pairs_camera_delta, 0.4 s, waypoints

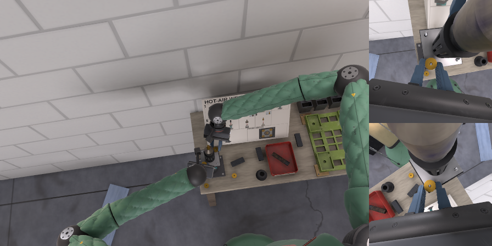R 145 112 1468, 1 72 69, -97 -17 20, 23. L 87 192 1444, 21 -5 98, 96 17 -20, 23. Camera 1621, -11 -37 -92

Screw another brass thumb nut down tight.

R: position x=+2 y=+2 z=-1 rotation rx=+3.7 ry=+10.6 rz=+27.1 grip=-11 | L: position x=-3 y=-1 z=+1 rotation rx=+3.8 ry=+10.5 rz=+26.9 grip=-11
